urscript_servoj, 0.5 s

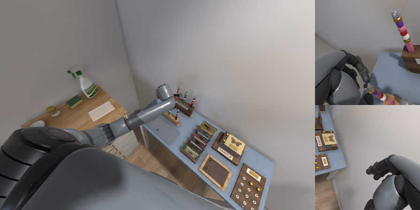R joints 62 138 -79 68 -43 86 112, 253 -682 1361, -26 -12 -96, 93 24 -28, 96, tips 17 -13 122, 29 106 123, 6 107 125, -18 107 121. L joints 20 23 -36 95 -4 -84 71, 593 177 958, -1 0 -100, -86 -50 1, 10, tips 17 -28 107, 26 -65 109, 6 -44 75, -13 -40 67. Torso joints 812. Base. Head 22 53. Camera 119 27 1559, 56 23 -80, 37 -93 0
servoj([1.0766, 2.4114, -1.3770, 1.1847, -0.7505, 1.5050, 1.9565]) # right
rq_move(0) # right
set_thumb([0.017, -0.013, 0.122]) # right
set_index([0.029, 0.106, 0.123]) # right
set_middle([0.006, 0.107, 0.125]) # right
set_ring([-0.018, 0.107, 0.121]) # right
servoj([0.3427, 0.3997, -0.6272, 1.6547, -0.0762, -1.4642, 1.2419]) # left
rq_move(229) # left
set_thumb([0.017, -0.028, 0.107]) # left
set_index([0.026, -0.065, 0.109]) # left
set_middle([0.006, -0.044, 0.075]) # left
set_ring([-0.013, -0.040, 0.067]) # left
set_torso([0.812])
set_base([0.000, 0.000, 0.0000])
set_head([0.3813, 0.9226])

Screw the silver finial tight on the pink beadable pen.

servoj([1.0775, 2.4142, -1.3769, 1.1872, -0.7499, 1.5058, 1.9569]) # right
set_index([0.029, 0.106, 0.124]) # right
servoj([0.4394, 0.2216, -0.5943, 1.4573, -0.2123, -1.7532, 1.6266]) # left
rq_move(228) # left
set_ring([-0.013, -0.040, 0.066]) # left
set_base([0.000, 0.000, -0.0002])
set_head([0.3801, 0.9225])
